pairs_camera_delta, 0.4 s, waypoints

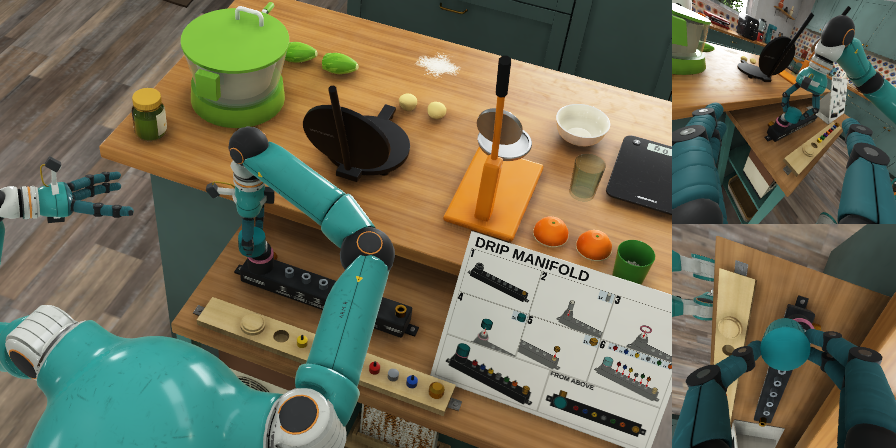R -167 25 1964, -4 70 71, 6 -71 70, 44, tips 0 -31 145, 12 31 147, -12 31 147. L -409 -53 1881, 94 -9 33, 34 41 -85, 126, tips 0 75 145, 12 -74 147, -12 -74 147. Base. Camera 2365, 3 -70 -71

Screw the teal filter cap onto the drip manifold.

R: position x=+14 y=-15 z=+16 rotation rx=+0.4 ry=+0.3 rz=+0.3 grip=-14 thumb thumb_x=+0 thumb_y=+25 thumb_z=-8 index index_x=+0 index_y=-20 index_z=-5 middle middle_x=+0 middle_y=-21 middle_z=-6 | L: position x=+0 y=+0 z=+0 | base forward=+0 left=+0 turn_left=+0.0
